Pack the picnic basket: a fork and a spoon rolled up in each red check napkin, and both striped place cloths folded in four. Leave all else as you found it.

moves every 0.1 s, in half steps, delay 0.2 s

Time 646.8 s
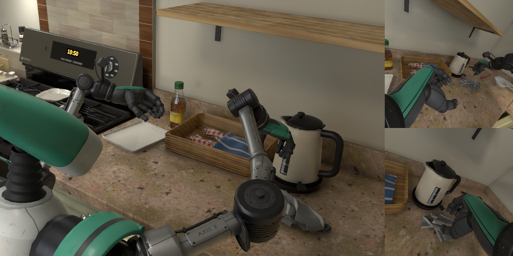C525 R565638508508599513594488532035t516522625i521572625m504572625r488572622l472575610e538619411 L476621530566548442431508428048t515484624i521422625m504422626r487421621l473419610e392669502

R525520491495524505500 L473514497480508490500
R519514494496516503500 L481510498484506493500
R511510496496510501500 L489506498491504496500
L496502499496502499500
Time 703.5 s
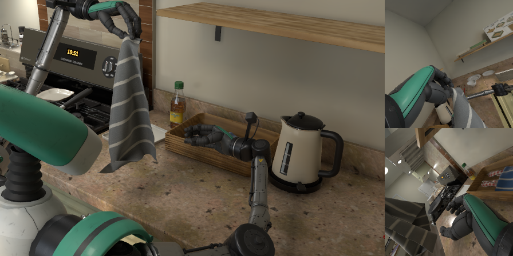C525 R505632518400509498497500600045t515517625i521577626m504576626r488577622l473579609e536649414 L464559508557572460428567519000t514454621i522442625m504445623r487447622l473445610e388615510

hold
hold
hold
hold
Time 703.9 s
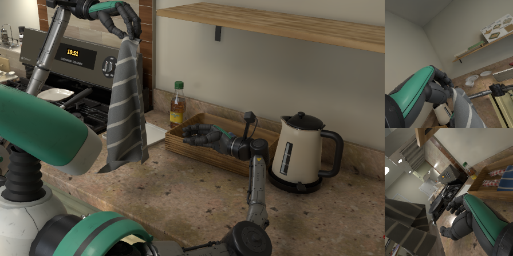C525 R504632519400509496496500600045t515517625i521577626m504576626r488577622l473579609e534648416 L464560508555572459429567521000t514454621i522442625m504445623r487447622l473445610e389615510

hold
hold
hold
hold
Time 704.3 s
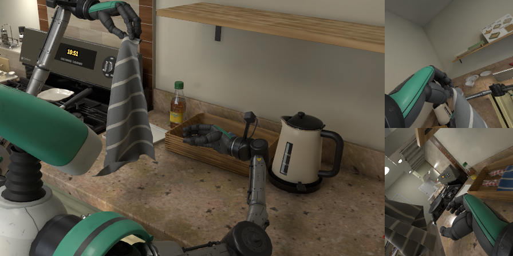C525 R504632519400509496496500600045t515517625i521577626m504576626r488577622l473579609e535648416 L464560508555572459428567521000t514454621i522442625m504445623r487447622l473445610e389615510

hold
hold
hold
hold
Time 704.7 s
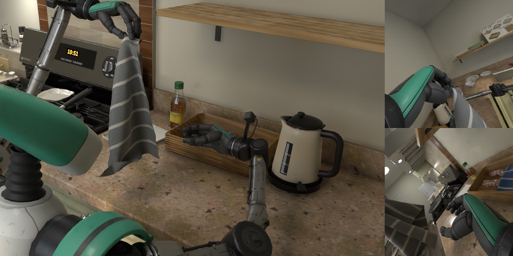C525 R504632519400509496496500600045t515517625i521577626m504576626r488577622l473579609e535649416 L464560508555572459428567521000t514454621i522442625m504445623r487447622l473445610e389615510

hold
hold
hold
hold
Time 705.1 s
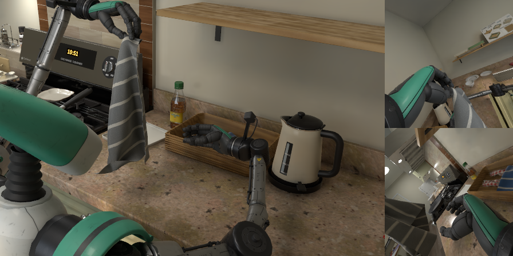C525 R504632519400509496496500600045t515517625i521577626m504576626r488577622l473579609e535649416 L464560508555572459428567521000t514454621i522442625m504445623r487447622l473445610e389615510

hold
hold
hold
hold
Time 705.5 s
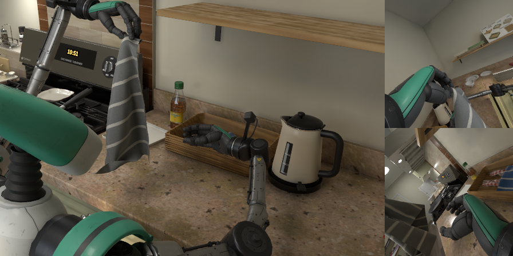C525 R504632519400509496496500600045t515517625i521577626m504576626r488577622l473579609e535648416 L464560508555572459428567521000t514454621i522442625m504445623r487447622l473445610e389615510

hold
hold
hold
hold
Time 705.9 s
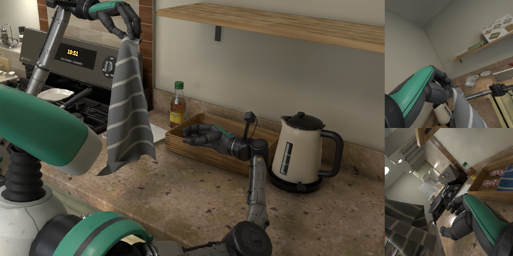C525 R504632519400509496496500600045t515517625i521577626m504576626r488577622l473579609e535648416 L464560508555572459428567521000t514454621i522442625m504445623r487447622l473445610e389615510

hold
hold
hold
hold
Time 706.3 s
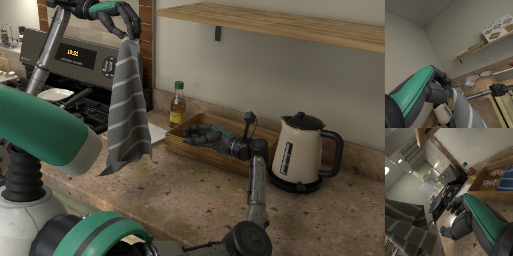C525 R504632519400509496496500600045t515517625i521577626m504576626r488577622l473579609e535648416 L464560508555572459428567521000t514454621i522442625m504445623r487447622l473445610e389615510

hold
hold
hold
hold
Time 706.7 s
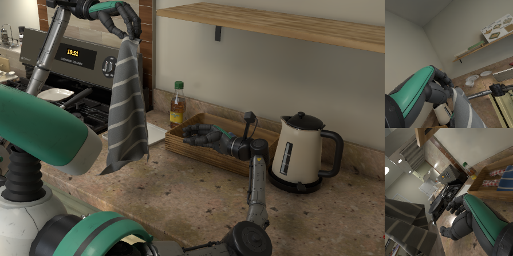C525 R504632519400509496496500600045t515517625i521577626m504576626r488577622l473579609e535649416 L464560508555572459428567521000t514454621i522442625m504445623r487447622l473445610e389615510

hold
hold
hold
hold
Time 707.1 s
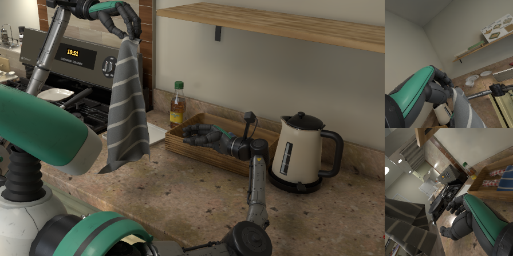C525 R504632519400509496496500600045t515517625i521577626m504576626r488577622l473579609e535648416 L464560508555572459428567521000t514454621i522442625m504445623r487447622l473445610e389615510

hold
hold
hold
hold
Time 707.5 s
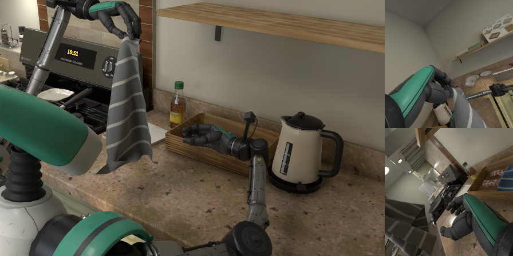C525 R504632519400509496496500600045t515517625i521577626m504576626r488577622l473579609e535648416 L464560508555572459428567521000t514454621i522442625m504445623r487447622l473445610e389615510

hold
hold
hold
hold
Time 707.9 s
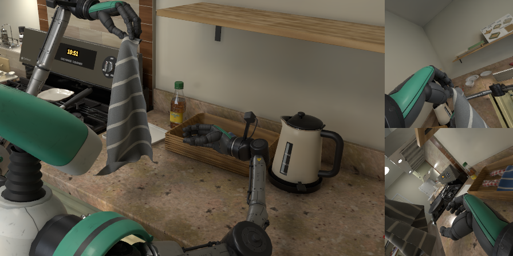C525 R504632519400509496496500600045t515517625i521577626m504576626r488577622l473579609e535648416 L464560508555572459428567521000t514454621i522442625m504445623r487447622l473445610e389615510

hold
hold
hold
hold
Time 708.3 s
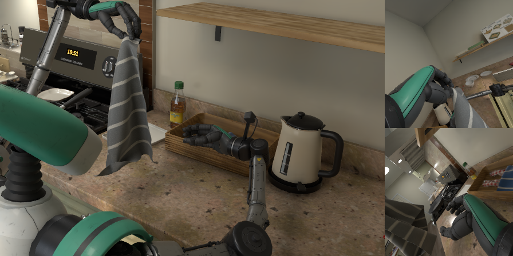C525 R504632519400509496496500600045t515517625i521577626m504576626r488577622l473579609e535648416 L464560508555572459428567521000t514454621i522442625m504445623r487447622l473445610e389615510

hold
hold
hold
hold
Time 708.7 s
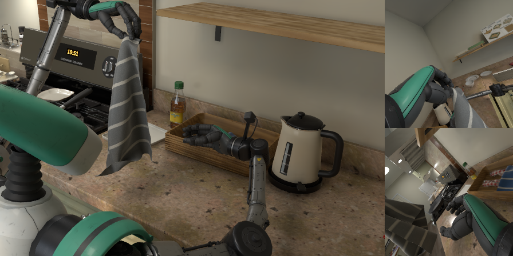C525 R504632519400509496496500600045t515517625i521577626m504576626r488577622l473579609e535648416 L464560508555572459428567521000t514454621i522442625m504445623r487447622l473445610e389615510

hold
hold
hold
hold
hold
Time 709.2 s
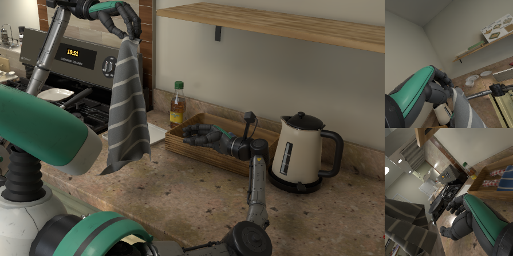C525 R504632519400509496496500600045t515517625i521577626m504576626r488577622l473579609e535648416 L464560508555572459428567521000t514454621i522442625m504445623r487447622l473445610e389615510

hold
hold
hold
hold
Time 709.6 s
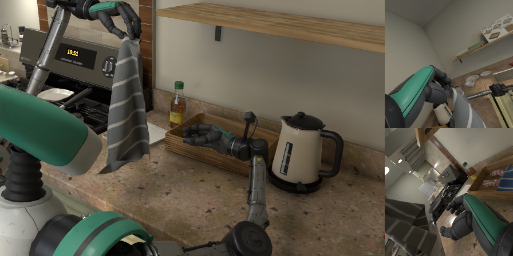C525 R504632519400509496496500600045t515517625i521577626m504576626r488577622l473579609e535648416 L464560508555572459428567521000t514454621i522442625m504445623r487447622l473445610e389615510

hold
hold
hold
hold
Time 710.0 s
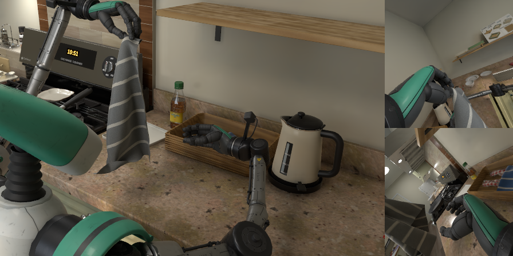C525 R504632519400509496496500600045t515517625i521577626m504576626r488577622l473579609e535648416 L464560508555572459428567521000t514454621i522442625m504445623r487447622l473445610e389615510

hold
hold
hold
hold
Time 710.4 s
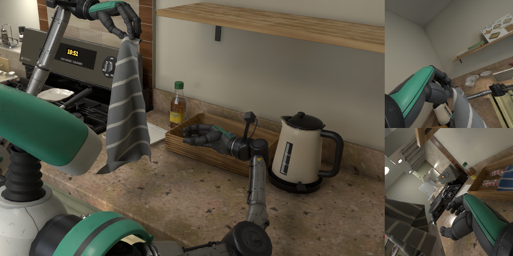C525 R504632519400509496496500600045t515517625i521577626m504576626r488577622l473579609e535648416 L464560508555572459428567521000t514454621i522442625m504445623r487447622l473445610e389615510

hold
hold
hold
hold
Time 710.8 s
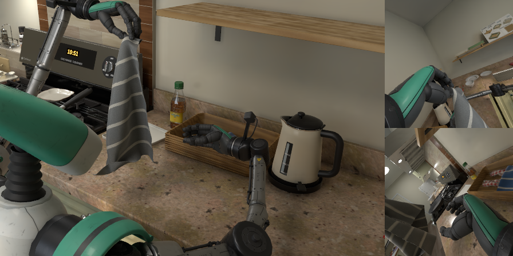C525 R504632519400509496496500600045t515517625i521577626m504576626r488577622l473579609e535648416 L464560508555572459428567521000t514454621i522442625m504445623r487447622l473445610e389615510

hold
hold
hold
hold
hold
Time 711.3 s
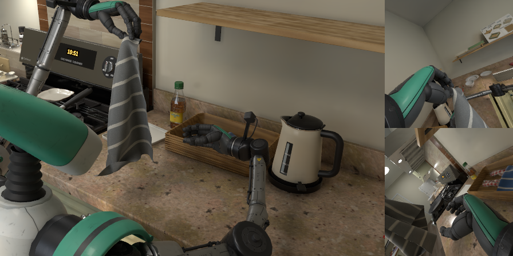C525 R504632519400509496496500600045t515517625i521577626m504576626r488577622l473579609e535648416 L464560508555572459428567521000t514454621i522442625m504445623r487447622l473445610e389615510

hold
R500498498
R500498498500502500500 L502498500
R499500496500504500500 L502498502
R499500496500506500500 L502498502
R499500494500508500500 L503500504
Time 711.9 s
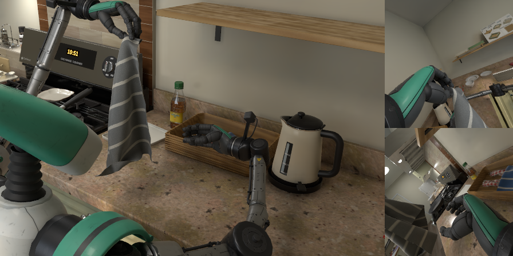C525 R504632518400509497497500600045t515517625i521577626m504576626r488577622l473579609e535649415 L464560508556572459428567521000t514454621i522442625m504445623r487447622l473445610e389615510

R500500492500510500500e517500472 L503500505
R500502490500512500500 L504500507
R502502489500514500500 L506498509
R500502488500516500500 L506498509
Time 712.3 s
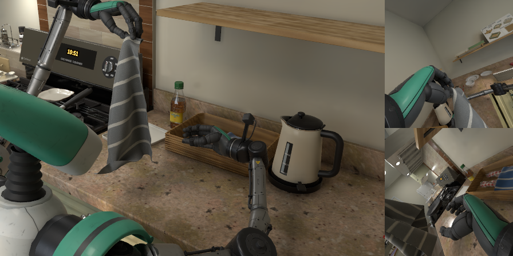C525 R504632518400509502502500600045t515517625i521577626m504576626r488577622l473579609e537649411 L464560509555572459428567521000t514454621i522442625m504445623r487447622l473445610e390614510

R499502486500518500500 L506498509
R499502484500518500500 L506500511
R499502484500520500500 L509500513
R499504486500520500500 L509500513
